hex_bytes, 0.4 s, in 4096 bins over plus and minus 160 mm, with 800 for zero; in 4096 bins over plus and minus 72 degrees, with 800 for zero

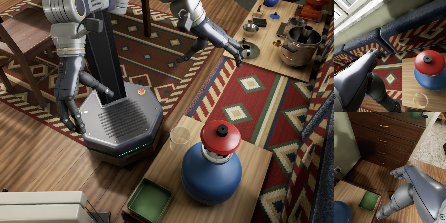R -180 464 376, 42 90 -12, -48 11 -87, 96, tips 15 -12 123, 21 106 124, 4 106 125, -13 107 122, -28 104 102. L 112 462 536, -5 100 -4, -100 -5 3, 96, tips 15 36 106, 21 -129 107, 4 -131 108, -13 -131 104, -30 -123 86. Base. Camera 976, -1 78 63, 100 1 0

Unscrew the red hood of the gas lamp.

A4570D97C87390E6B6000800800800800800800800800800800800800800800800800800800800800800000800800800800800800800800800800800800800800800800800800
